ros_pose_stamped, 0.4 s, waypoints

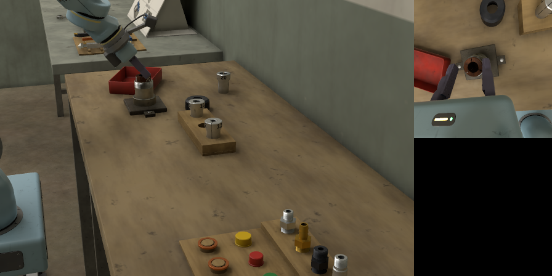R 449 186 95, 61 -1 -79, 0 -100 2, 48. Camera 202 -1179 489, 26 89 -38, 96 -28 -1
pose: {position: {x: 0.4491, y: 0.1864, z: 0.0946}, orientation: {x: 0.946, y: 0.004, z: 0.324, w: 0.008}}
gripper: {position: 0.0480}

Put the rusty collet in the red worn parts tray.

pose: {position: {x: 0.4487, y: 0.1878, z: 0.0882}, orientation: {x: 0.946, y: 0.004, z: 0.324, w: 0.008}}
gripper: {position: 0.0080}
